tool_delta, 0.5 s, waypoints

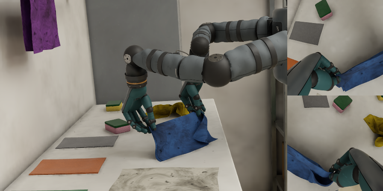R 148 316 1222, 22 88 -42, -55 47 69, 0, tips 15 38 125, 22 50 126, 4 49 125, -13 47 122, -27 49 109. L -2 316 1103, 40 87 -30, 54 -48 -69, 0, tips 16 -41 124, 22 -54 127, 4 -51 125, -13 -47 121, -28 -49 109. Camera 401, -2 19 98, 100 8 0

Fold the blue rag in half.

R501499500499498497500t501516495i498490495m501496498r500500500l500500500 L500501500500500500501t500487495i499512496m500504497l500499500
